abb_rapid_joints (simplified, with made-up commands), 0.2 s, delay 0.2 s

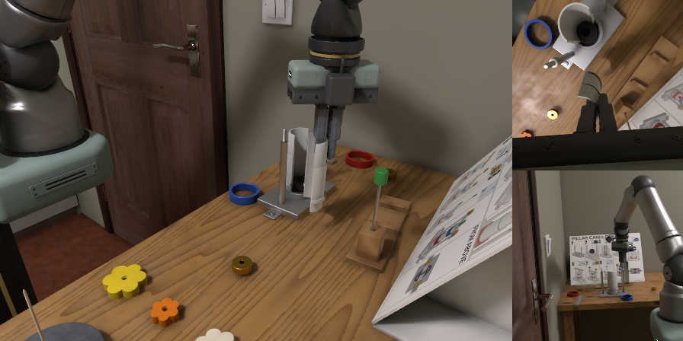R joints 66 34 -11 88 7 59 58, 199 -543 137, 0 1 -100, 68 -73 -1, 4. Torso joints 512. Camera -245 -762 349, 70 55 -46, 61 -79 0
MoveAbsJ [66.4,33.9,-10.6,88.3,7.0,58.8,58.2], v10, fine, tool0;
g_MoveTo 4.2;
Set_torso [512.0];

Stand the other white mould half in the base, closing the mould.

MoveAbsJ [56.3,33.2,-18.0,89.8,11.4,59.0,90.6], v300, fine, tool0;
g_MoveTo 0.3;
